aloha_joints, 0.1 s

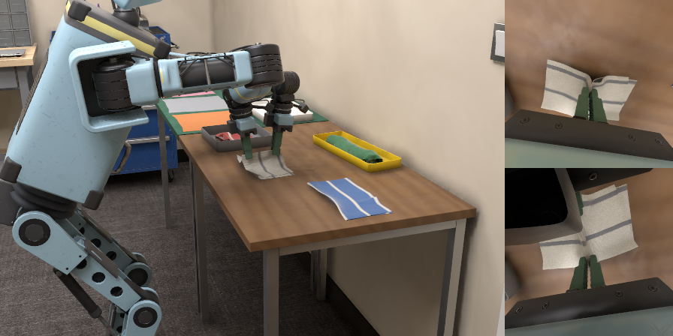R joints 124 9 -111 102 -96 70 -86, 449 11 829, 13 -1 -99, 0 -100 1, 7. L joints 105 8 -83 71 -97 94 62, 537 15 830, -14 0 -99, 0 -100 0, 4. Torso joints 386. Base. Camera -32 -1584 1381, 28 90 -34, 95 -30 -1
[1.832, 0.145, -1.449, 1.231, -1.698, 1.638, 1.077, 0.04, 2.172, 0.158, -1.930, 1.784, -1.680, 1.228, -1.495, 0.06, 0.386, 0.000, 0.000, 0.000]

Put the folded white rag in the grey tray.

[1.865, 0.151, -1.430, 1.254, -1.672, 1.676, 1.095, 0.01, 2.209, 0.171, -1.896, 1.805, -1.639, 1.260, -1.500, 0.07, 0.386, 0.000, 0.000, 0.000]
